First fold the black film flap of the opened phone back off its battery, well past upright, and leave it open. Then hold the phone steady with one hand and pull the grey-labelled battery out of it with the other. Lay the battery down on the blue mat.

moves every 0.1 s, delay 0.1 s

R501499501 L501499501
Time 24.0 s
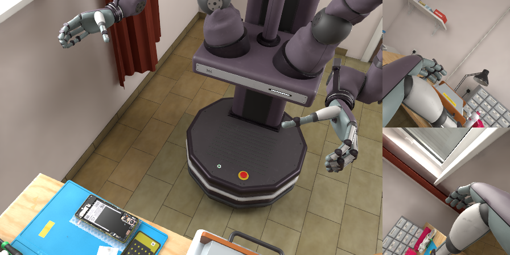C551 R421648456496505400400501504114t515476637i521609641m504609641r487610636l472611618e482567525 L563641356414510450453522585114t515524637i521391641m504391641r487390636l472389618e633568437

Rt508505502i500504499m500501500
Rt538528503i502518494m500509500r500505499l500501500
Rt566565490i503529487m500533495r498518496l497506496
Rt560596465i505539476m500541490r497533489l494513491 L500500500
R500499500t516606447i503525482m500545478r496537483l489521483
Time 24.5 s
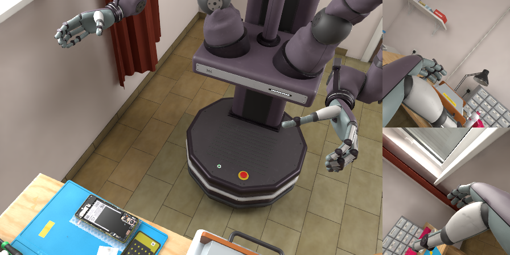C551 R421648456496505400400501504098t572520635i523634631m504633639r486623634l470612617e482567525 L563641356414510450453522585114t515524637i521391641m504391641r487390636l472389618e633568437

Rt482577457i502513490m500526483r497527484l490521481
Rt473539478i501508491m500511491r498514489l494510491
Rt485511496i499500500m500499501r499507493l498504496
Rt495493506i492471521m499472517r500490508l499499500
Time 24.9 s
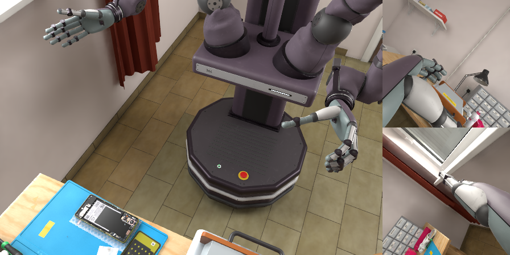C551 R421648456496505400400501504032t567615584i526657613m504667620r483657615l460632602e482567525 L563641356414510450453522585114t515524637i521391641m504391641r487390636l472389618e633568437

Rt493475514i487427534m500407518r503433525l501471516
Rt481458512i492404523m502378472r507384496l510420510
Rt467448500i498422504m503411444r508396445l517406471
Rt469457493i501466497m503465451r505448435l515436448
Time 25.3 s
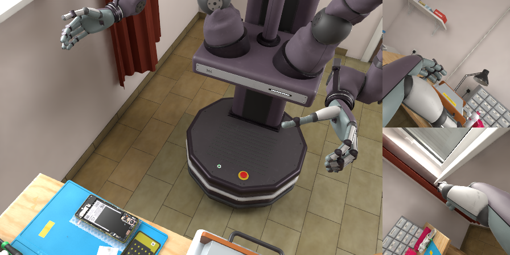C551 R421648456496505400400501504000t550583599i515569647m505549618r488558626l466571618e482567525 L563641356414510450453522585114t515524637i521391641m504391641r487390636l472389618e633568437

Rt480475493i500491498m501495483l508481458
Rt492491496i500495498m500499496r500500490l502499484
Rt495496498i500495498m500499497r500500497l501500494
Ri500495498m500499497l500501496 Lt508495502i500496499m500499500
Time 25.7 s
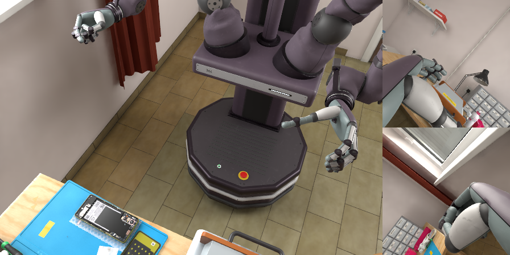C551 R421648456496505400400501504000t525549591i515546642m506536585r491532572l478531566e482567525 L563641356414510450453522585114t515524637i521391641m504391641r487390636l472389618e633568437

Rt498498499i500497499m500499497 Lt538472503i502482494m500491500r500495499l500499500
Rm500500497 Lt566435490i503471487m500467495r498482496l497494496
Ri500499500 Lt560404465i505461476m500459490r497467489l494487491
Rm500500498 Lt516394447i503475482m500455478r496463483l489479483
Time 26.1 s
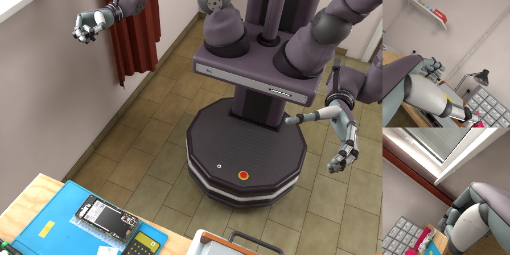C551 R421648456496505400400501504000t522547589i516543641m506535581r491532571l478532563e482567525 L563641356414510450453522585098t572480635i523366631m504367639r486377634l470388617e633568437

Lt482423457i502487490m500473483r497473484l490479481
Rm500500499 Lt473461478i501492491m500489491r498486489l494490491
Lt484488496i501496496m500502501r499493493l498496496
Lt492502506i502508507m500534521r500512509l499501501
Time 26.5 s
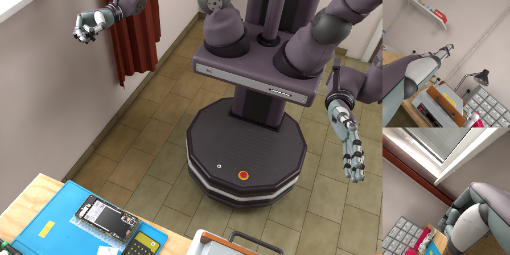C551 R421648456496505400400501504000t522547589i516542641m506535580r491532571l478532563e482567525 L563641356414510450453522585032t567385585i526343613m504333620r483343615l460368602e633568437

Lt491512515i503524521m501603515r504574526l502534518
Lt482520518i503531523m502628463r508623490l512586508
Lt474519513i501521514m501590428r508606437l518597463
Lt475511507i501509505r505548424l514559437
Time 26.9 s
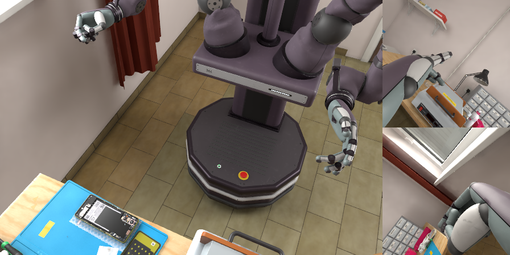C551 R421648456496505400400501504000t522547589i516542641m506535580r491532571l478532563e482567525 L563641356414510450453522586000t556403604i530370635m505460612r489449624l468435618e633568437

Lt484508500i500504503m500502478l506514451
Lt494509496i500504503m500500492
Lt502509497i499507503m500498494l501499495
R502501498501500501500 L500499501499501499500i500503501
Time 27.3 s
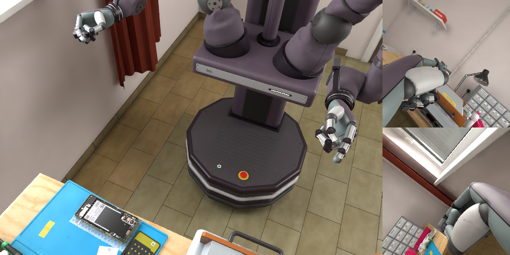C551 R421648456496505400400501504000t522547589i516542641m506535580r491532571l478532563e482567525 L563641356414510450453522585000t535408605i530377639m505470570r492471561l478470557e633568437

R503502493502499502500 L499499501499502498500
R505504483506498505500 L496500500498504494500i500502500
R507507473510496507500 L493500500496506491500
R510510462514495510500 L489500500495509486500
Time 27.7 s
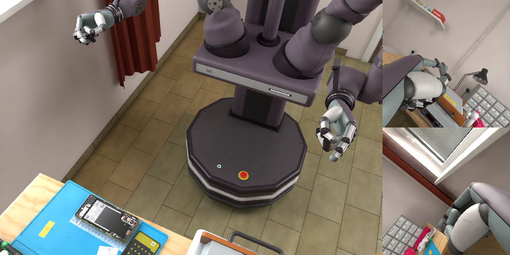C551 R422649453497508400400498503000t522547589i516542641m506535580r491532571l478532563e482567524 L562641356413512452456524586000t534411605i530381640m505468567r492471561l479470556e633568438

R513512453517494512500 L486500500494511483500
R515513447518493514500 L484500501493512481500
R516514444519493515500 L483500501492513480500
R516515443520493516500 L482500501492513480500
